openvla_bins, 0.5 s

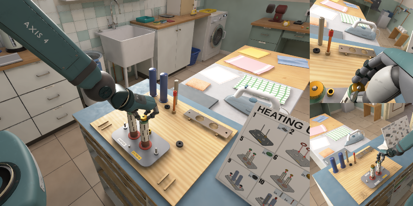R -40 45 619, -6 57 82, 97 -16 18, 15, tips 12 29 124, 25 57 125, 6 62 125. Base. Camera 592, -2 -80 -60

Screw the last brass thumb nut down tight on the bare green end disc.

128 128 127 142 137 138 2 124 114 134 129 133 131 128 137 132 128 128 128
